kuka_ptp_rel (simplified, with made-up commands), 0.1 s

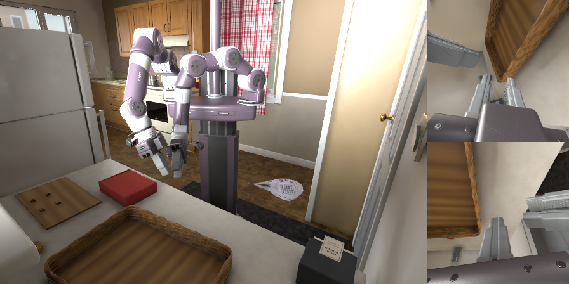R joints -3 57 -4 92 -138 -38 65, 542 -89 207, 5 43 -90, -99 11 0, 0. L joints -54 53 33 86 70 -64 -105, 482 -72 177, 89 21 -39, -41 5 -91, 26. Torso joints 818. Base. Camera 1174 186 566, -92 -16 -36, -18 98 1

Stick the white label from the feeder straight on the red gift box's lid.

R: PTP_REL {A1 0.14, A2 -0.65, A3 0.20, A4 0.84, A5 0.35, A6 0.41, A7 -0.65}
L: PTP_REL {A1 -0.45, A2 -0.22, A3 0.07, A4 0.25, A5 0.39, A6 -0.27, A7 0.07}
SET_base({forward 8.6, left 19.4, turn_left 3.63})
